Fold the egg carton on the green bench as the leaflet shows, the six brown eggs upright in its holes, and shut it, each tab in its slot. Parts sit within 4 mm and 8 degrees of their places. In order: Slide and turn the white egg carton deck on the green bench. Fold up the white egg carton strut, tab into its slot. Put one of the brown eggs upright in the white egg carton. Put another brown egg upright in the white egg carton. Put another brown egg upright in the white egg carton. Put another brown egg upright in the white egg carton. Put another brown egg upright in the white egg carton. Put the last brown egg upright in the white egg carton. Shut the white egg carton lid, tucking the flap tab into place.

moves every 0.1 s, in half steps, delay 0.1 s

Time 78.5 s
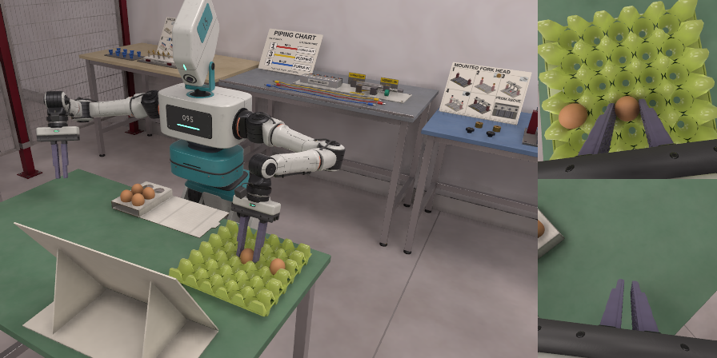C526 R325683605508592462402500479013e312653698 L491695514487596475411500546041e553643583

hold
L500484500
L500462500
L498434499
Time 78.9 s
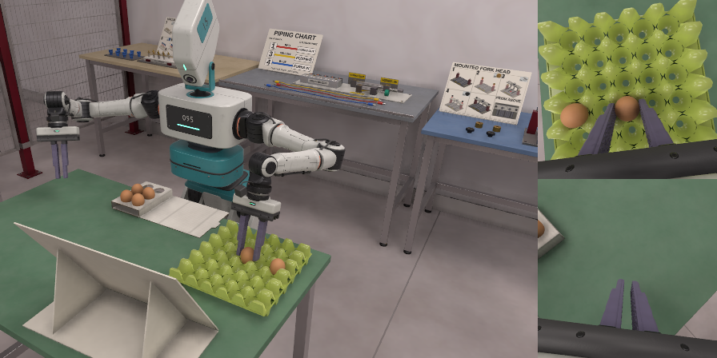C526 R325683605508592462402500479013e312653698 L491692514487596475411500546041e553643583

L494418505
L469428532500506500500e488482486
Re501506496 L442452560500514500500e488484489
L426476580501518498500
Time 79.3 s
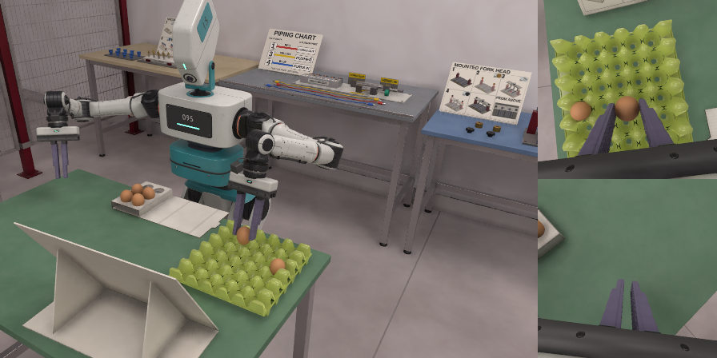C526 R325682605508592462402500479013e313652698 L487677519486596475413500549041e550640581

L416492590501520498500
L412500592502522501500
L414502593502522501500
L412502595502522501500
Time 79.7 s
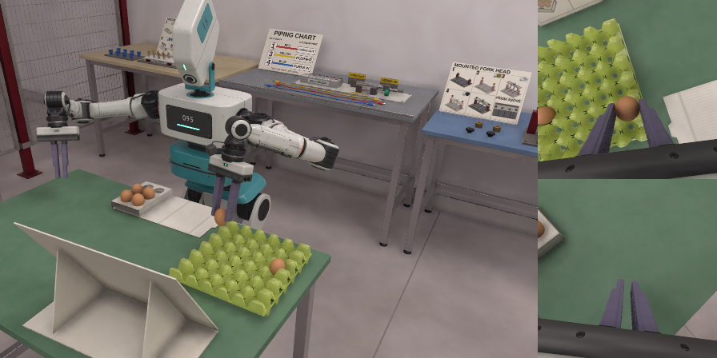C526 R325682605508592462402500479013e313653697 L469675538483596477421501561041e546639577

L412500595502522501500
L412500595502522501500e438488460
L412500592502522501500
L412500592502522501500
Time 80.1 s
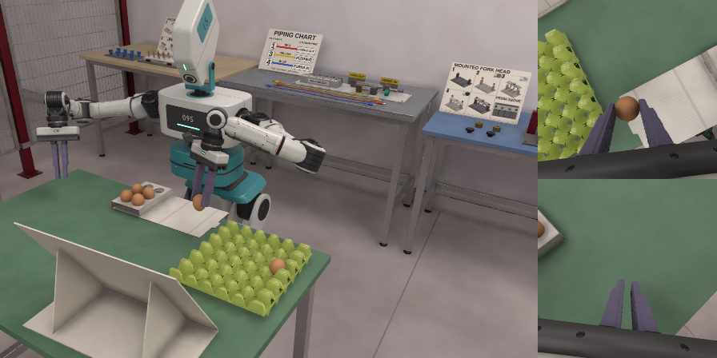C526 R325682605508592462402500479013e313653698 L449675559480596480432501573041e535638568

L414500593502522501500
L414498593502522501500
L414500593502522501500
L414500593502522501500
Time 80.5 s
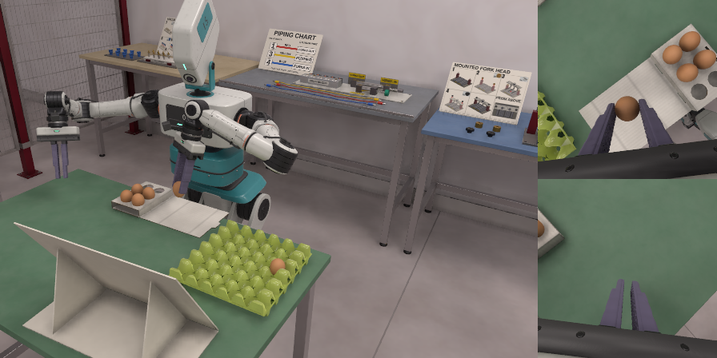C526 R325683605508592462402500479013e313653698 L430675579477596484445501584041e513635560

L414500593502522501500e381478498
L414498593502522501500e384476508
L416500593502522501500
L419508589500518503500
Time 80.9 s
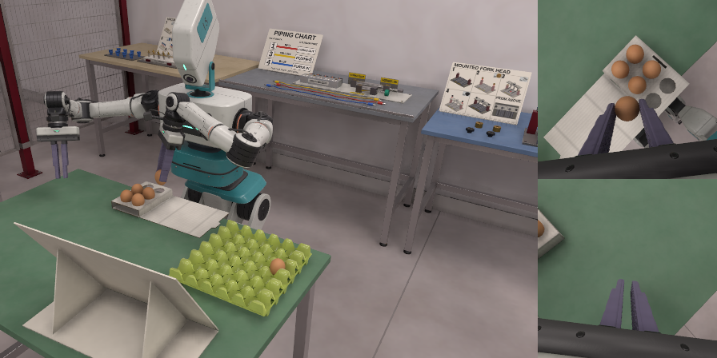C526 R325683605508592462402500479013e313653697 L411675600475596489460501592041e485631559

L425520581500516503500
L444532558
L464538536
L484524516
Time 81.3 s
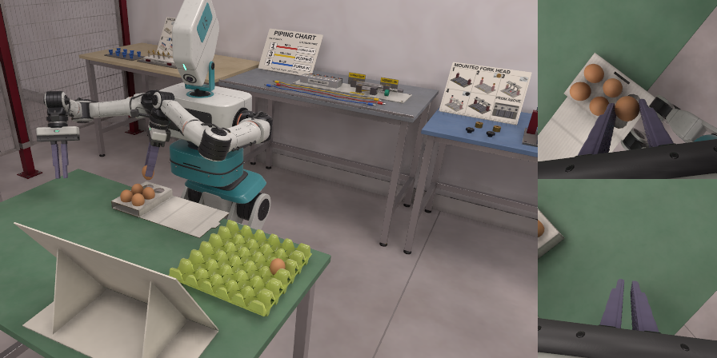C526 R325683605508592462402500479013e313653698 L397681615474596491468501595041e464629565

hold
L500500500
hold
L500504500500502500500
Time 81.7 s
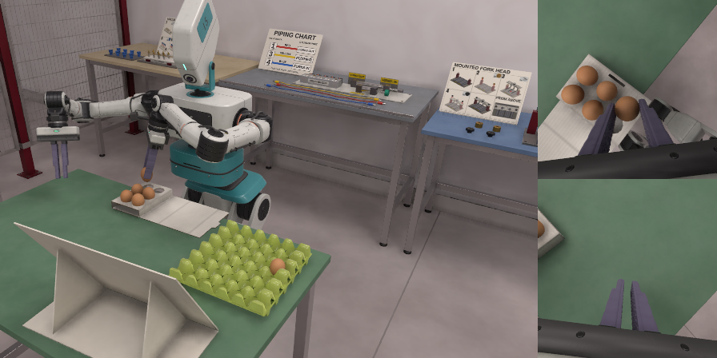C526 R325683605508592462402500479013e313653698 L396683617473596491468500595041e461631566

L501518498
L501534498
L500538500
L500534500
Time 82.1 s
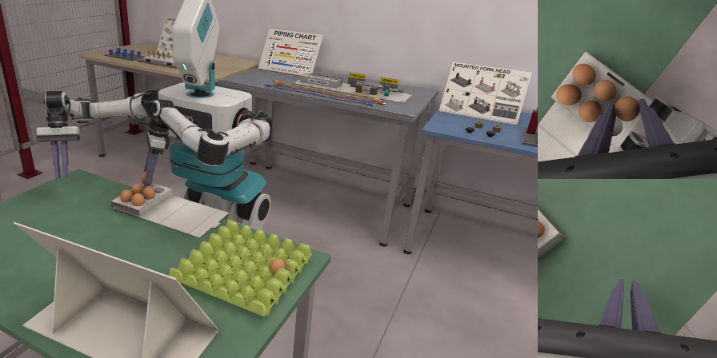C526 R325683605508592462402500479013e313653698 L396688616474596491469500595041e462633566

L502528501
L501520498500502500510
L500510500500502500508
hold
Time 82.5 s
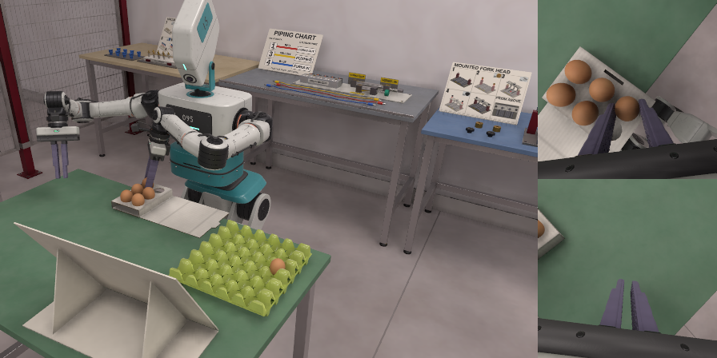C526 R325683605508592462402500479013e313653698 L396693616473596491470500595041e462637565

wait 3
L500500500
hold
hold
L500480500
L501454498
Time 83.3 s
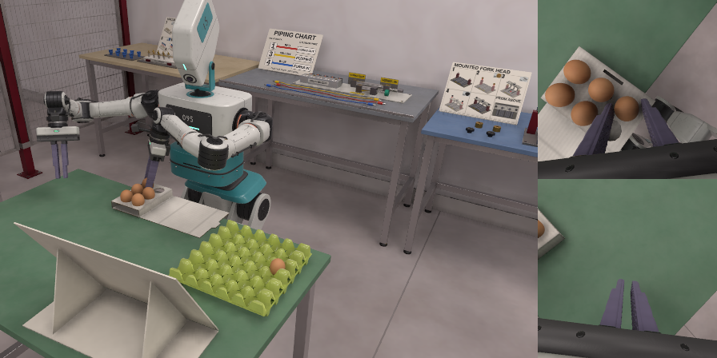C526 R325683605508592462402500479013e313653698 L396693617473596492470500595049e462637565

L506432495500498500500
L517422483500496500500
L545446454500492500500
L572478426500486500500
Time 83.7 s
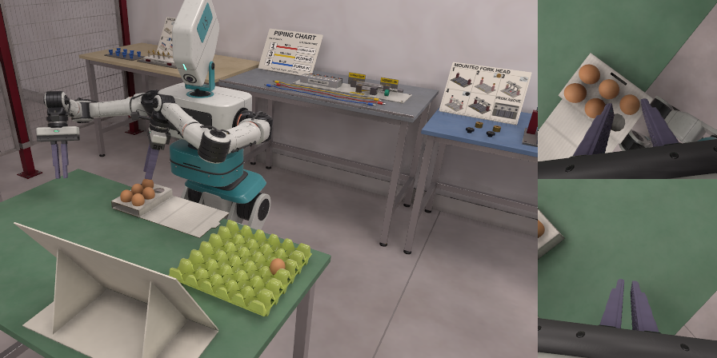C526 R325683605508592462402500479013e313653698 L398680615473596491469500595049e464630565

L587498413500482500500
L590502412501482498500
L592502413500482497500
L591504410500482497500
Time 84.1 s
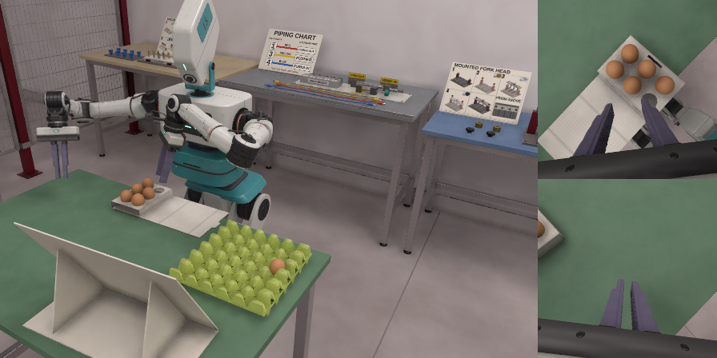C526 R325683605508592462402500479013e313653698 L415677597474596489458499591049e488632558

L591504410498482499500
L591504410498482499500
L590502412500482497500
L590502412501482498500
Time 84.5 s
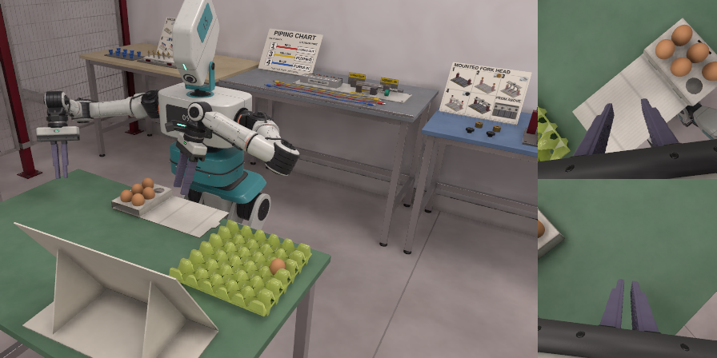C526 R325683605508592462402500479013e313653698 L435677578476596485446500584049e518637561

L590502412498482499500
L590502412498482499500
L590502412500482497500
L590500412498482499503
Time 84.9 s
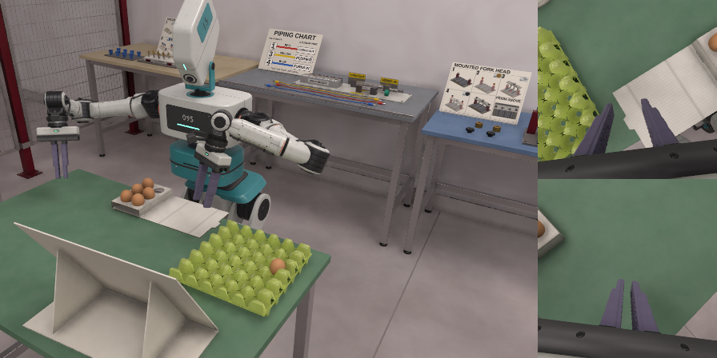C526 R325683605508592462402500479013e313653698 L455678559478596482435499576049e540640572

L590500412498482499500
L590502412498482499500
L589502411498482499500
L589502411498482499503
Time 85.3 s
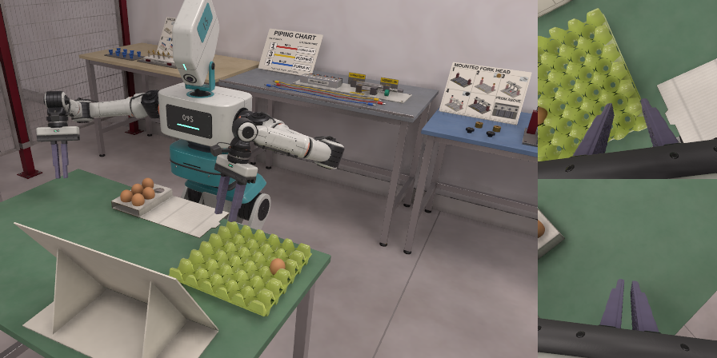C526 R325683605508592462402500479013e313653698 L475678539481596480425499567049e552640582

L590502412498482499503
L591500410498482499503
L590500412498482499503
L585502416498484499500
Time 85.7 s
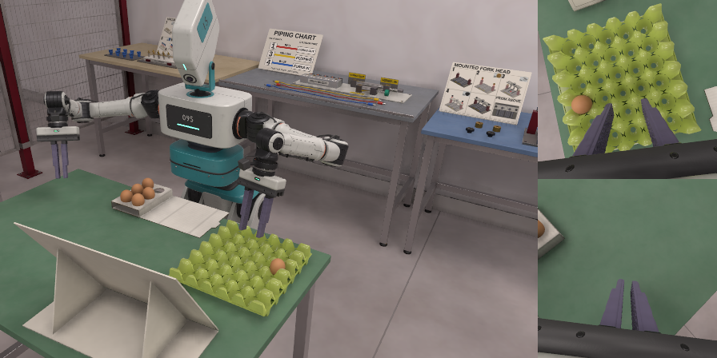C526 R325683605508592462402500479013e313653698 L496678520484596477417499556052e555640586

Re500502500 L571502428498486499500e489496487
L552500444498488499500e488496486
L527498470e490498490
Le497498498
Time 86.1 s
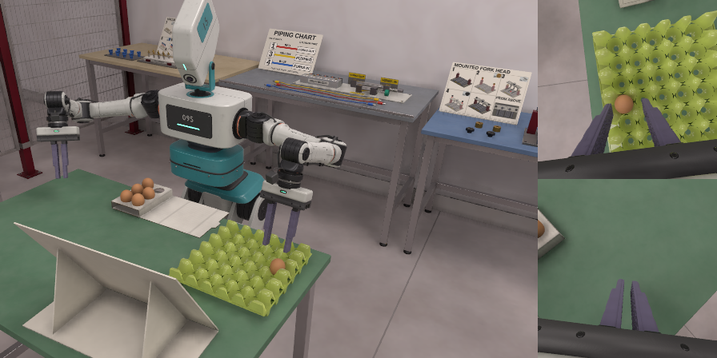C526 R325683605508592462402500479013e313653698 L512679505486596476412499547052e553640584

L498500499
L498500499
hold
hold
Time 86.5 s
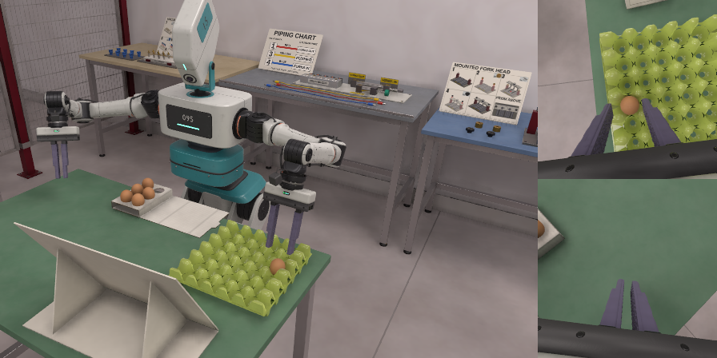C526 R325683605508592462402500479013e313653698 L513679503487596475411500546052e553640583

hold
L497524500
L496548502500498500500
L496556502
L499554502
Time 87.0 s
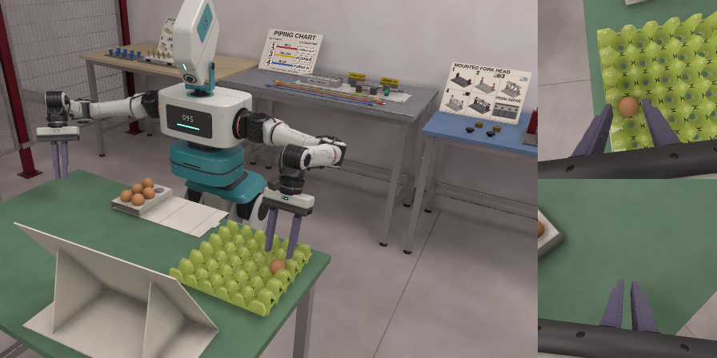C526 R325683605508592462402500479013e313653698 L512684503487596475411500546052e554641584

L499544502
L499532502
L500516500
hold
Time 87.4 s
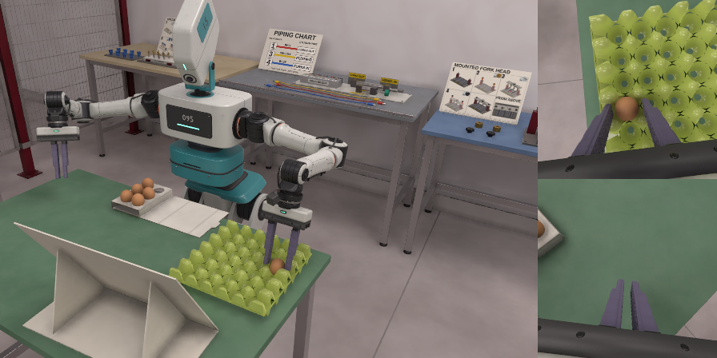C526 R325683605508592462402500479013e313653698 L512693504487596475411500546052e555642586

L500504500501500498485
hold
hold
hold
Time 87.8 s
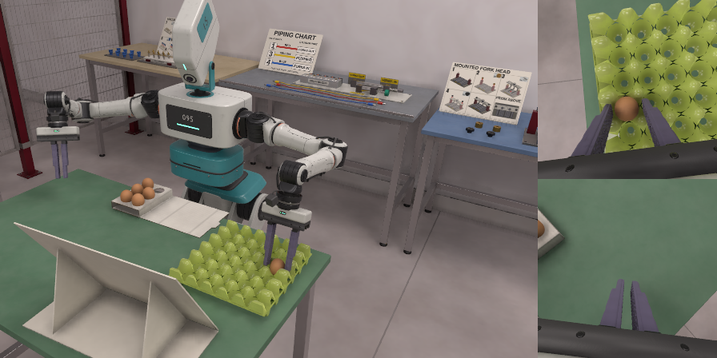C526 R325683605508592462402500479013e313653698 L512694504488596475411501546052e555642586

hold
hold
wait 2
L502486501
L502464501
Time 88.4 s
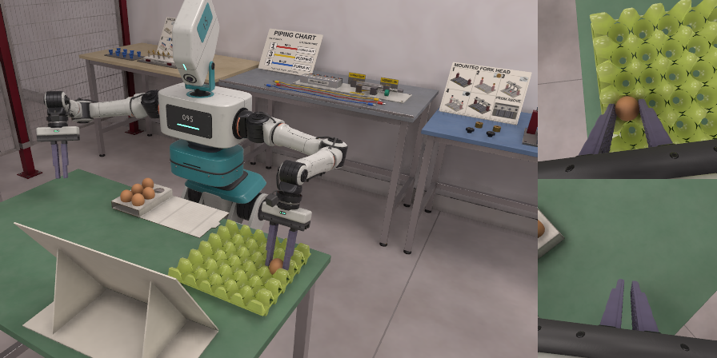C526 R325683605508592462402500479013e313653698 L512694504488596475411501546040e555642586

L498436499
L494420505500502500500
L472428529500506500500
L446448555500512500500
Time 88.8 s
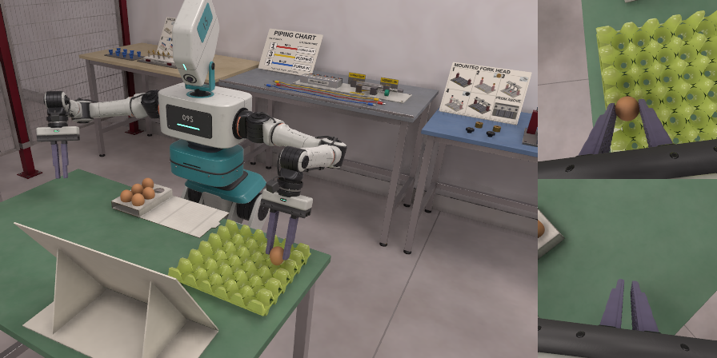C526 R325683605508592462402500479013e313653698 L512682504488596475411500546040e553641584

L428474574500516500500
L418492584502518501500
L411500589502520501500
L410500591502520501500
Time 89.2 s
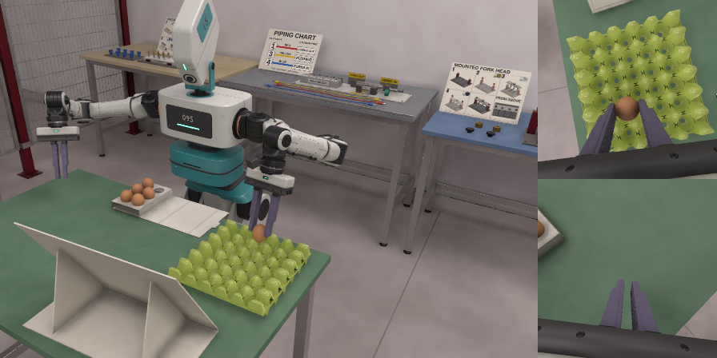C526 R325683605508592462402500479013e313653698 L497674519485596476417501556040e554640585

L410500591502520501500
Re500502500 L411502589502520501500e482494480
L410502591502520501500
L410500591502520501500
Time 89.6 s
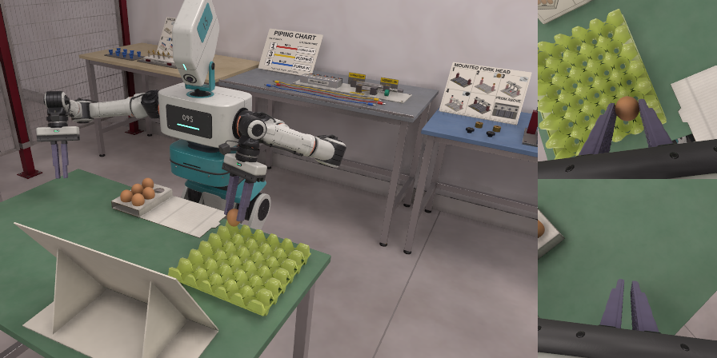C526 R325683605508592462402500479013e313653697 L478674538482596478426501567040e552639582

L410500591502520501500
L410500591502520501500
L412500592503520500500e427490448
L413500590502520501500e417484451
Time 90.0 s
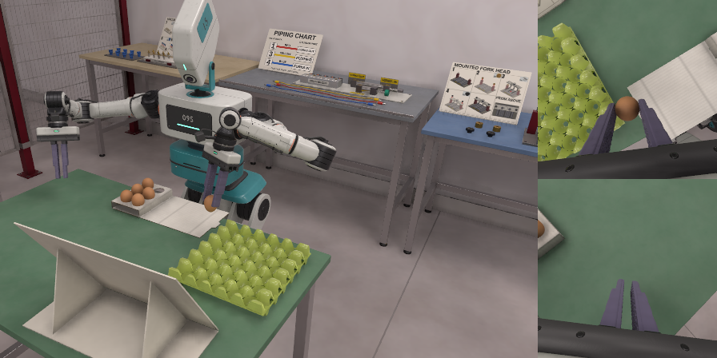C526 R325683605508592462402500479013e313653697 L458674558479596481437501577040e541639573

L411500589502520501500
L411500589503520502500
L413498590502520501500
L413498590502520501500
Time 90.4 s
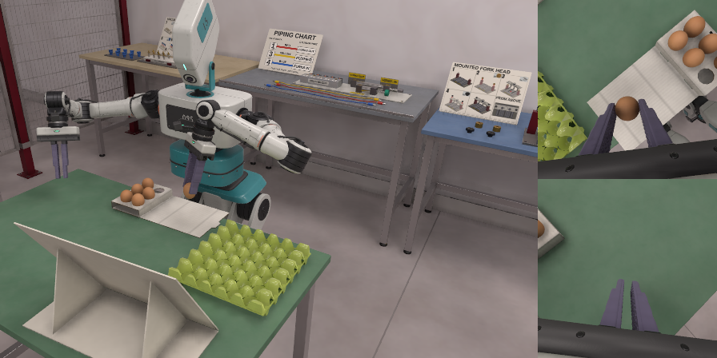C526 R325683605508592462402500479013e313653697 L439674578477596485449501586040e520636562

L413500590502520501500
L414502589502520501500
L418508584502518501500e385480509
L425520574502514501500
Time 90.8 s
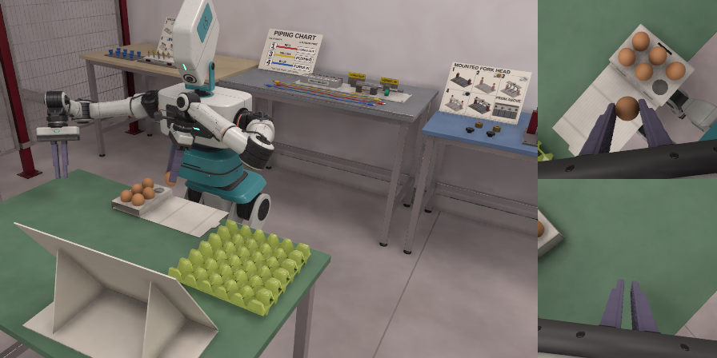C526 R325683605508592462402500479013e313653697 L420674598475596489462501593040e491631558

L445532556500508503500
L466536534
L484524516
hold
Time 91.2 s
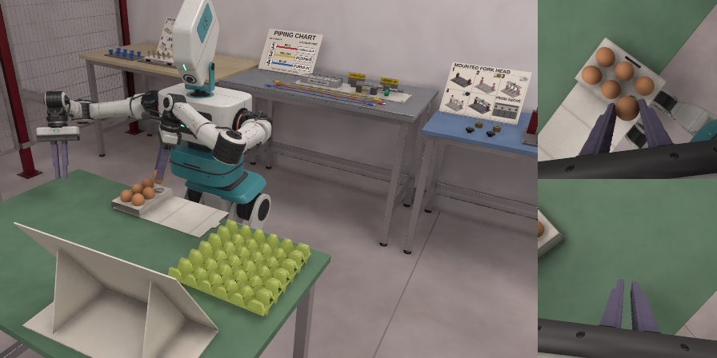C526 R325683605508592462402500479013e313654697 L407681610474596491469501595040e474630561

hold
hold
hold
L500518500
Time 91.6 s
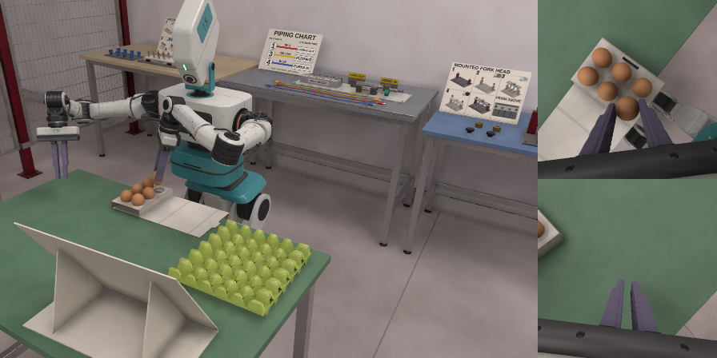C526 R325683605508592462402500479013e313654697 L407682611474596491469500595040e473631562

L502536501500502500500
L503540500
L501534498
L500528500
